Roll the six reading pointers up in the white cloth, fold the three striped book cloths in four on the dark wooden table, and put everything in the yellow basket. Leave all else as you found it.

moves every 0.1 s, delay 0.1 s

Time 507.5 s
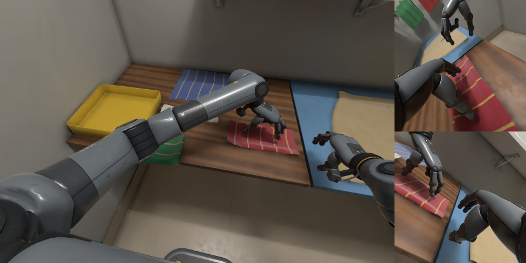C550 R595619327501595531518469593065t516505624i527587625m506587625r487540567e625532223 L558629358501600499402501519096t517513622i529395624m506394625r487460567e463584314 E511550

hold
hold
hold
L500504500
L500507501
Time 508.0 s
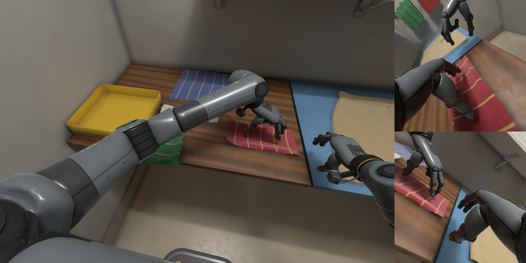C550 R595619327501595532518469593065t516505624i527587625m506587625r487540567e625532222 L558629358501600499402501520096t517513622i529395624m506394625r487460567e463584314 E511550

L500509501
L500508500
L500505500
hold
hold
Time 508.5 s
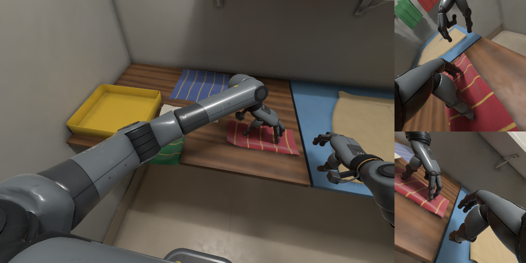C550 R595619327501595532518469593065t516505624i527587625m506587625r487540567e625532222 L559633358501600499402501520096t517513622i529395624m506394625r487460567e464585313 E511550

hold
L500501500
L500502500
L500503500
L500504500
L500504500
L500504500
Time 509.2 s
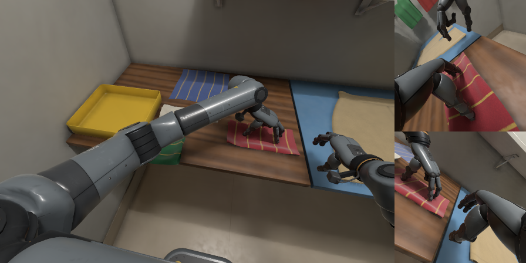C550 R595619327501595532518469593065t516505624i527587625m506587625r487540567e625532222 L559634358501600499402501520096t517514622i529395624m506394625r487460567e464585313 E511550

L499504500
L499504500500500500500
Lt500498501
Lm500499500
hold
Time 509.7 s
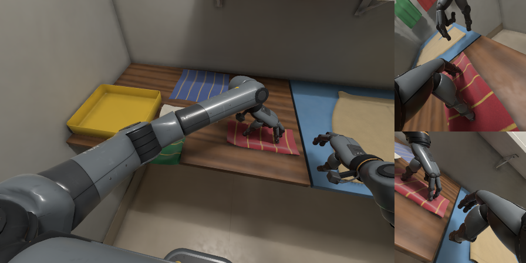C550 R595619327501595532518468593065t516505624i527587625m506587625r487540567e625532223 L559634358500600500402500520096t517514622i529395624m506393625r487460567e464585313 E511550

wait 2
L499504500500499500500
L499505500500498500500t500497501
L498505499499496499500
L498504499499494500500t501497501m500500499
L497505498499493500500
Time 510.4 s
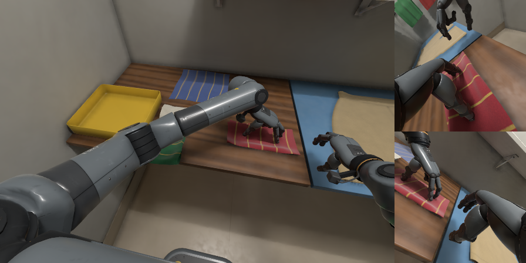C550 R595619327501595532518468593065t516505624i527587625m506587625r487540567e625532223 L559634358501600500401501517096t515514621i529395624m506392625r487460567e463586313 E511550

L497505498499492499500t503497501m500501500
L496505497499490499500t504497501
L496505496499488499500
L496505496499487499500t505497501
L496505496499486499500
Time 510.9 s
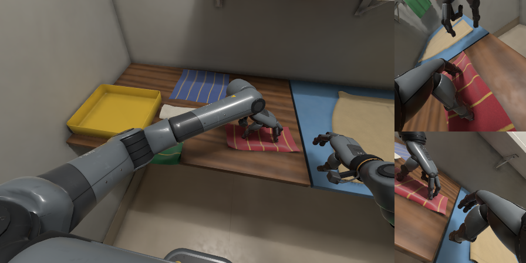C550 R595619327501595532518468593065t516505624i527587625m506587625r487540567e625532223 L557634357500600500400500501096t515513621i529395624m506392624r487460567e459590312 E511550

L496505495499486499500
L496505495499486499500
L496505495499485500500
L496506496499485500500
L496506496500485499500t503498501m500502501
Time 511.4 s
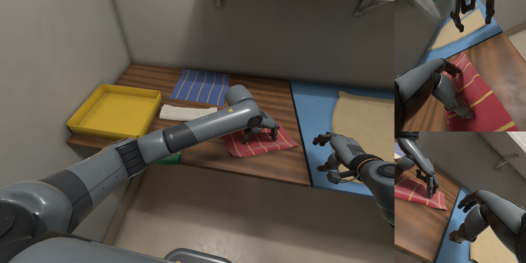C550 R595619327501595532518468593065t516505624i527587625m506587625r487540567e626532223 L556634354500600500403500475096t517512622i529395624m506392624r487460567e454595308 E511550

L496506496500485499500
L496506495499486500500
L496506495499486500500t503498500
L495506496500485500500t502498500m500503501
L495506496500485500500
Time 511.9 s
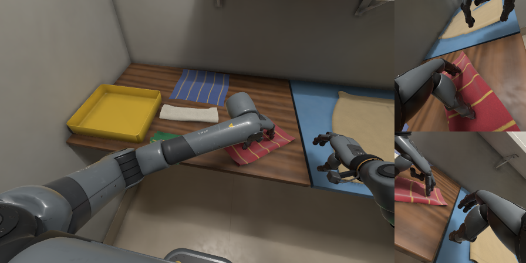C550 R595619327501595532518468593065t516505624i527587625m506587625r487540567e625532223 L554634352500600500413501451096t518512622i529395624m506391624r487460567e453600304 E511550

L496506496499485500500t501499500m500504501
L496506495499485500500t501498500
L496506496499485500500t501497501
L496506496499485501500m500504501
L496506496499485501500t501497501
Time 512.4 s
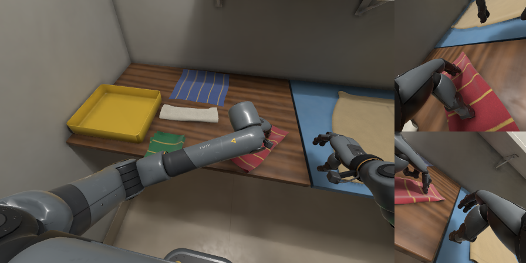C550 R595619327501595532518468593065t516505624i527587625m506587625r487540567e625532223 L553634350501600501429501430096t518510621i529395624m506392625r487460567e453605299 E511550

L496506496499485501500m500505500
L495506496499485501500t501499500
L495506495499485501500
L496506495499486501500m500503501
L496506496499486500500t500499500
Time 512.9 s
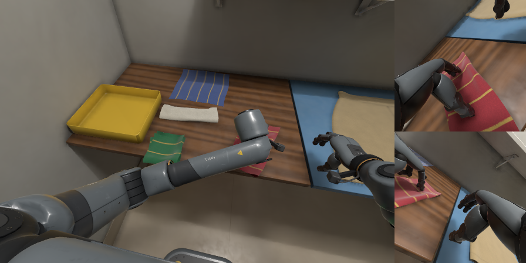C550 R595619327501595532518468593065t516505624i527587625m506587625r487540567e625532223 L551634348501600501450501414096t518508622i529395624m506394624r487460567e456608295 E511550

L496506496499486501500
L496506497499487501500
L496506497499489501500
L496506497499490501500t501500500
L497506498499492501500
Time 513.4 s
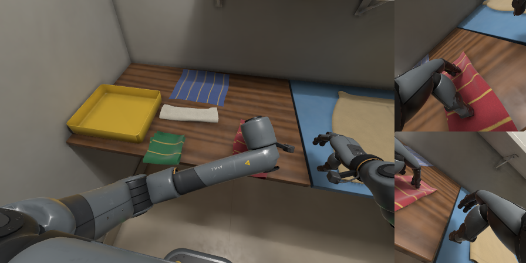C550 R595619327501595532518468593065t516505624i527587625m506587625r487540567e625532223 L550634346501600502470502405096t517508622i529395624m506393624r487460567e460610291 E511550

L498506498498493501500
L498506498498495501500m500503502
L498506499499496501500m500504502
hold
hold
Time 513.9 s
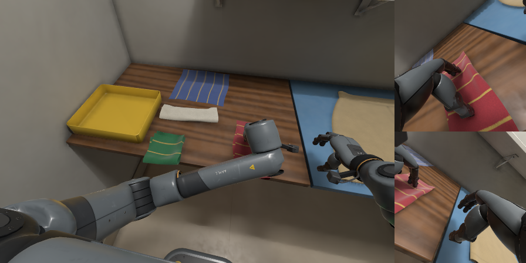C550 R595619327501595532518468593065t516505624i527587625m506587625r487540567e625532223 L549634345501600503480503402096t518508622i529395624m506392625r487460567e462610290 E511550

L498506500
Lm500505501
hold
hold
hold
hold
Lm500505501
hold
hold
hold
Lt499500500
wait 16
L498506498
L498505496
L497505495
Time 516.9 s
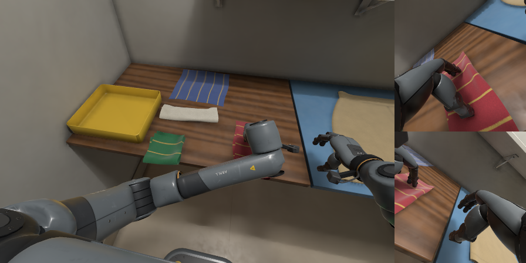C550 R595619327501595532518468593065t516505624i527587625m506587625r487540567e625532223 L549634345501600503481503402096t517508622i529395624m506393624r487460567e462610290 E511550

L498505495
Lm500506502
L499505498498500500500
hold
hold
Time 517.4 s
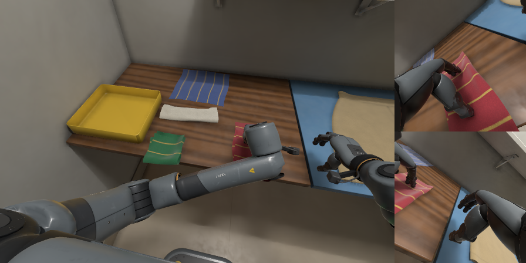C550 R595619327501595532518468593065t516505624i527587625m506587625r487540567e625532223 L548634344501600503481503402096t517508622i529395624m506392625r487460567e461611289 E511550

hold
R499500499 L499500499e500498504
R497500497501499500500 L499495499t500495502i500502501m500511501e499496508
R495501495503499500500 L499493500499500500500t500500502i500499500m500508501e497495509
R493501493504500500500 L499492499500500499500i500502500m500502499e496496508
R491500490504500500500 L499489498502500498500t500504500i500501500m500496499e493497507
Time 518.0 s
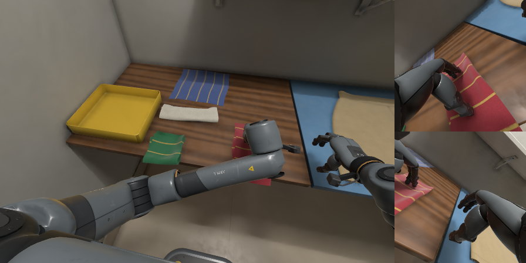C550 R594619325501594534517467593065t516505624i527587625m506587625r487540567e625531221 L548632343501600502481502402091t517506623i529396624m506401626r487460567e460610291 E511550

R489500489505499501500t500501500 L497488497503500497500t500501500i500502501m500497499e490497506
R487501488507499501500 L496488494505500496500m500498499e485497507
R486502487507499500500 L495489492506501495500t500498500i500499499m500501499e480497508
R485502488507499500500 L493490489507501494500t500495501i500501500m500502500r500500499e479501503
R485502488507499501500 L491491487508501493500t500498500m500502500r500500499
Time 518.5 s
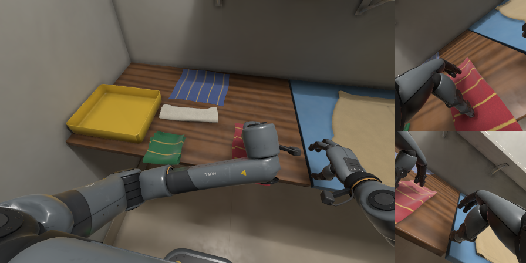C550 R588619320500590544517457589064t516506624i527587625m506587625r487540567e625532220 L547626341507599509481510402093t517508623i529399625m506399625r487460567e453608295 E511550

R485501489507499501500i500499500m500499500 L490492485508501493500t500496501i500501500m500502500
R485502489506499501500 L491493483508501494500t500499500i500502500m500502500r500500501
R485504488506498501500 L490495483509500494500t500497500i500501500r500500501
R485504489507498501500 L490497484509500494500t500492501i500502500m500504500r500500498
R485505489507498501500t500501500 L491498484508501494500t499499500i500503500m500502500r500499500
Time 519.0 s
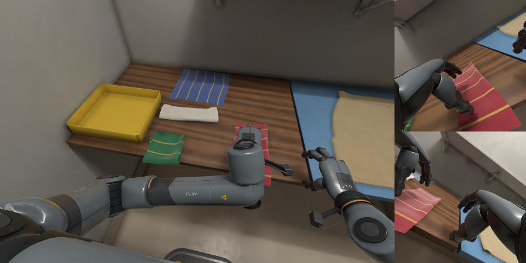C550 R579619314497584555516446583064t517506624i527587625m506587625r487540567e626534222 L542622333520595525482528406086t517504624i528402625m506402625r487460567e442611291 E511550

R484506490506498501500 L492500484508502494500t500496500i500502500m500503500r500500499e479501493
R484506490506498500500 L492501484509502494500t500502499r500500501
R484507491507498500500t501500500e503516518 L492502484509501494500t500501499i500501499m500501500
R484507493507498501500t500501500i500499500 L492503484509501495500t500497500i500503500m500504500
R484507495507498501500 L492503484510502495500t500499500i500500499m500502500
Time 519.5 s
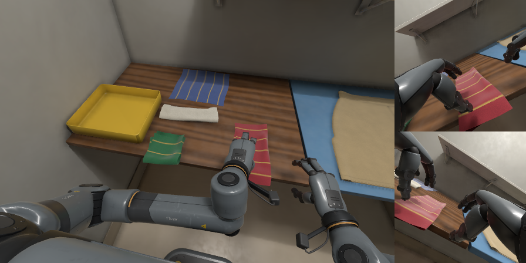C550 R571622308494576565514436575063t517507624i527587625m506587625r487540567e628542228 L538621325531587539483546413079t517500624i528404625m506405625r487460566e432613286 E511550

R484507496506498501500 L492503484510502495500i500501500m500501500
R485507497506498501500 L493504485509502494500t500495500i500503500m500502500
R484508498507497502500m500499500 L493505487509502494500t500499500e485495497
R483509499507496502500 L494506489509502495500t500498500
R484509500506497502500 L495508490509502496500t500492500i500505500m500505500r500500498
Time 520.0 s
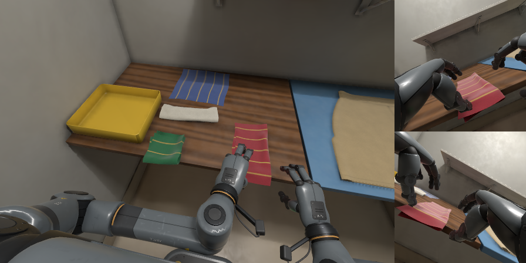C550 R562625306489566574513427567062t517508624i527586625m506586625r487540567e628553237 L534622317541574553485562423071t517496624i528408625m506408625r487460566e422612282 E511550

R485510499506497501500 L494512491510502496500t500496500r500500501
R486510500506496501500i500499500 L495514492510502496500t500497500i500502500m500503500r500501500
R488510501506496502500 L496517494510502496500t500492500i500505500m500505500r500500498
R492511504506497502500 L498518497509501497500t499500500i500501500m500501500r500500501
R495512506505498501500 L499517500508501498500t500493500i500505500m500504500r500500499
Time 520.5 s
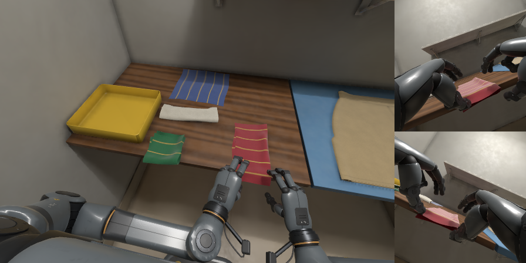C550 R554631307481555581511419558061t517508624i527585625m506586625r487540567e625567246 L532630312549559564488578438058t517489624i527414625m506415625r487460565e418611280 E511550

R497510507504498500500 L501515504506501498500t500503500i500501500m500499500r500500502
R498508507503498500500 L501513507505500499500m500499500
R499507506502498501500 L501509507503500499500i500499500m500499500
R500505504 L501506506
R500502502 L501503503501500500500
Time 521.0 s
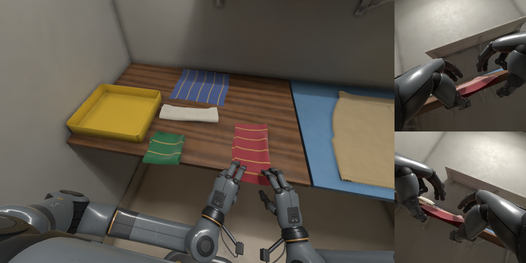C550 R552635310478550584510416553061t517508624i527585625m506586625r487540567e623571248 L532636314551551569490583446058t517490624i527416625m506415625r487460567e420611281 E511550

Le502499504
hold
R500500500501500500500
hold
hold
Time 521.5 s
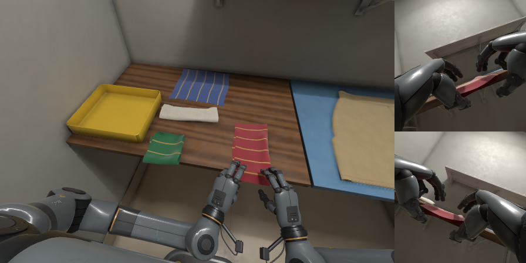C550 R552636311478549584510415552061t517508624i527585625m506586625r487540567e622572249 L532636315551550570490584447059t517491624i527415625m506415625r487460567e421611283 E511550

R500502501503500499500 L500503501503500499500
R499504502506500498500 L500505503507500498500
R499504503508500498500 L501505504509500498500
R500503504508500498500 L501504504508500499500
R501501507 L501502506505500499500
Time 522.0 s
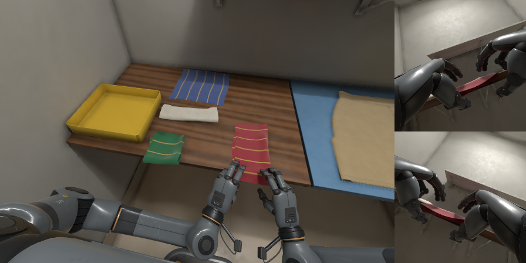C550 R552637311479543588508411545061t517508624i527585625m506586625r487540567e621576250 L532638316552543574491588454059t517491624i527415625m506415625r487460567e422611283 E511550

R501500509 L502500509
R501499509e499498505 L502499509
R501499507e499497506 L501499507
R501497504 L501497504
R501494501t500502500i500497500m500497500 L500494501t500499500i500502500m500503500
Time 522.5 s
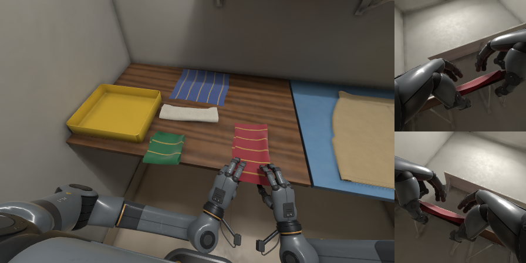C550 R552637316479540589507410542061t517508624i527585625m506586625r487540567e620576252 L533638320553539575492591458059t517491624i527415625m506415625r487460567e424611285 E511550

R500493499t500503500i500499500m500498499 L500494499t500498500m500502500
R499495498t500508500i500496500m500496499r500500498 L500495499t500492500i500504500m500504500r500500498
R500495499t500504500i500497500m500496500r500500499 L500495499t500497500m500503500r500499500
R500495499i500498500m500498500 L499495499m500502500r500499500
R500495499t501508499i500495499m500495499r500500499 L499495499t500495499i500504500m500504499r500500499
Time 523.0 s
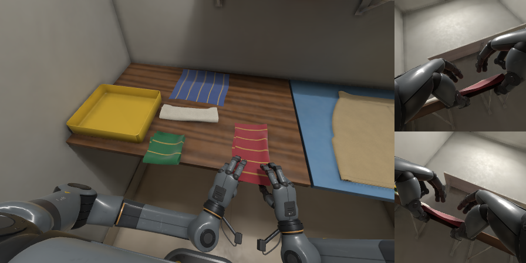C550 R553634315479540589507410542052t517513624i527582625m506582624r487540566e621574252 L533635320553539575492590458051t517486624i527419625m506418625r487460566e423610285 E511550

R500495499t500504500i500495500m500496500r500500501 L499495498t500493499i500504500m500504499r500500497
R499495499t500504500i500495500m500496500 L500495498t500500499i500502500m500502500r500501501
R499496498i500499500m500500501 L500496499t500497500i500505500m500504501
R500496498t500508499i500496500m500497500r500500499 L500496499t500497501i500505500m500504501
R500497499t500503500i500496500m500496500r500500501 L500497499t500496500i500505500m500505500
